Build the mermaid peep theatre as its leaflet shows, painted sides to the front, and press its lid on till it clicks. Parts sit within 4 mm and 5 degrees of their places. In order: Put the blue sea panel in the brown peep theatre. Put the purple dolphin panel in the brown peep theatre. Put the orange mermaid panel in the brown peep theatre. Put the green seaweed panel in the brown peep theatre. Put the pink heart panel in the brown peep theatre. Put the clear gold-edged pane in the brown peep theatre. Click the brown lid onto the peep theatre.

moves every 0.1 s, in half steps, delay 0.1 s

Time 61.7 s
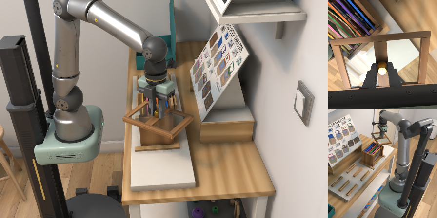C533 R485673507500600500581500441021e412593557

R495502551500536500500
R495502551500536500500
R495502551502536499500
R494502552502536499500
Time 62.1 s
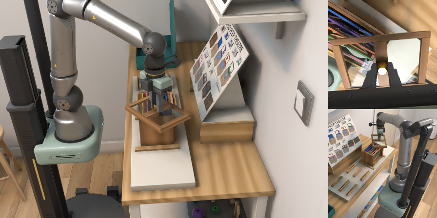C533 R484673518500600499561500421021e406592559

R495502551500536500500
R495502551500536500500
R495504551500538500500
R495502551500538500500
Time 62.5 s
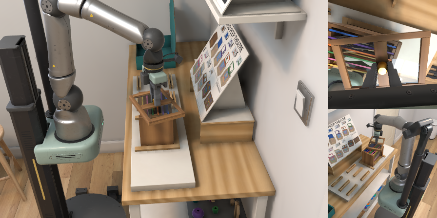C533 R483674530500600500537500407021e401592561

R496502548501534502500
R496502541503528501500
R497502531502522499500
R499500517500512500500
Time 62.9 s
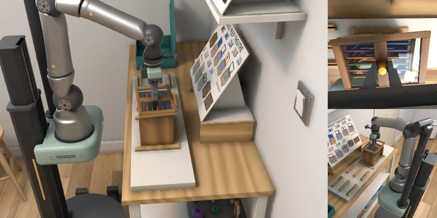C533 R482675540500600500511500401021e397592562

R501498504
hold
hold
R500508500
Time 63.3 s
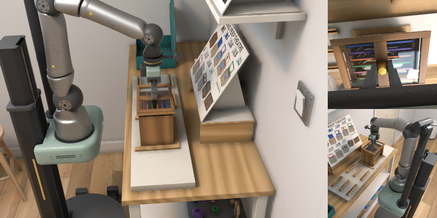C533 R481675542500600500506500400021e397592562

R501518502
R501522502
R500520500
R500516500499500498500
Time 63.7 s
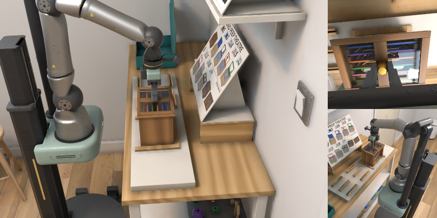C533 R481678542499600500506500400021e398592562

R500516500
R500522500
R500528500
hold
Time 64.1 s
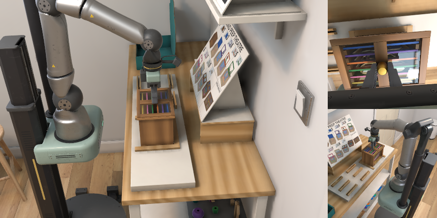C533 R481680542501600500506500400021e398592562

hold
R502518499
R502510499
R502502499
R502494499
hold
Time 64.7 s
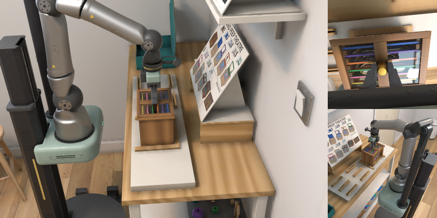C533 R481680542500600500506500400021e398592562

R500494500
R500494500
hold
R500494500500500500539
R500498500
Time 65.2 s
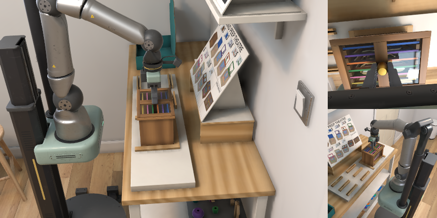C533 R481680542500600500506500400022e398592562

R500498500
R500480500
R500450500
R500424500
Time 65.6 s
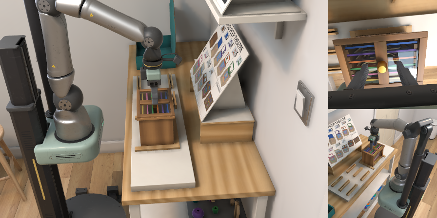C533 R481676542500600500506500400060e397592562

R500412500
R498422501
R498444501
R500470500
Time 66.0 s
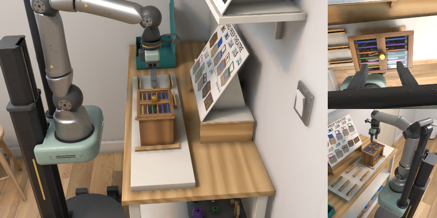C533 R481659542500600500506500400060e393592562

hold
hold
hold
hold
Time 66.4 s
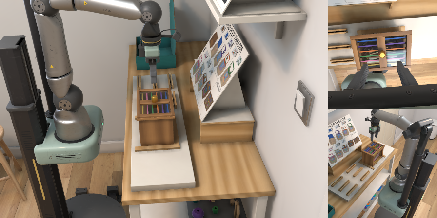C533 R481657542500600500506500400060e393592562

hold
hold
hold
hold
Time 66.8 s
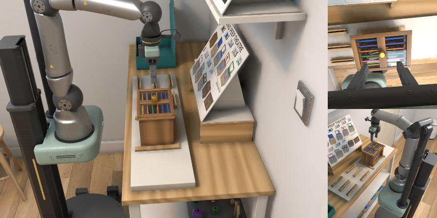C533 R481657542500600500506500400060e393592562

hold
hold
hold
hold
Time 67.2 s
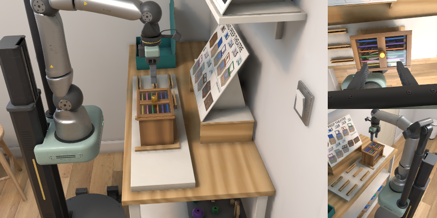C533 R481657542500600500506500400060e393592562

done
